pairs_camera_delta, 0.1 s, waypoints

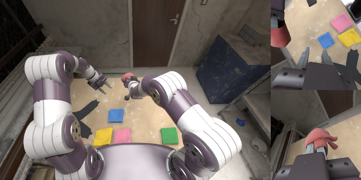R -38 -77 798, -21 -42 88, 93 20 31, 10. L -184 -4 745, 37 52 77, -64 74 -19, 40. Base. Head 0 52. Camera 1783, 0 -61 -79

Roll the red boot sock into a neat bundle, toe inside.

R: position x=-15 y=+66 z=+18 rotation rx=+3.0 ry=+0.1 rz=-5.6 grip=-10 | L: position x=+0 y=+0 z=-1 | base forward=+0 left=-1 turn_left=+0.0 | head pan=-0.2 tilt=+0.1
